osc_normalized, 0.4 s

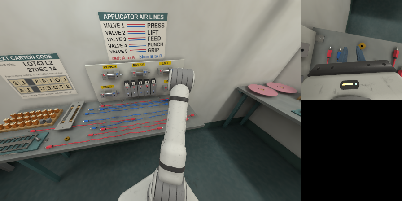R 517 -509 63, -2 -49 -87, -100 4 0, 26. Base. Head -29 37. Camera -1 108 601, 70 -39 -60, -49 -87 0

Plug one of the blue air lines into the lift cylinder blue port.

[0.312, 0.085, -0.020, 0.004, 0.000, -0.359, 0.53, 0.000, 0.000, 0.000, 0.000, 0.000]
